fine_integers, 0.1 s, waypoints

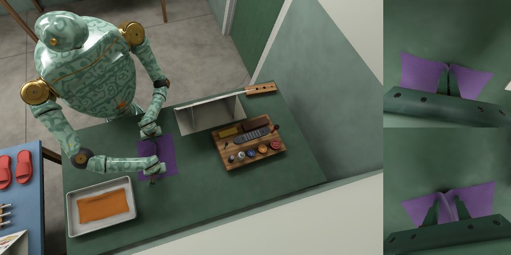R 536 -101 818, -1 -1 -100, -58 -82 1, 35. L 378 14 817, 3 -2 -100, 49 87 0, 2. Base. Camera 833 -129 2000, -28 27 -92, 71 71 0
53615,-10142,81758,29839,-9450,-113,3537,37751,1426,81651,7944,30006,-158,214,0,0,0

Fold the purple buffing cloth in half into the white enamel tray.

53626,-10072,81269,29840,-9453,-109,3537,37749,1428,81512,7957,30043,-138,61,-2,-1,-1
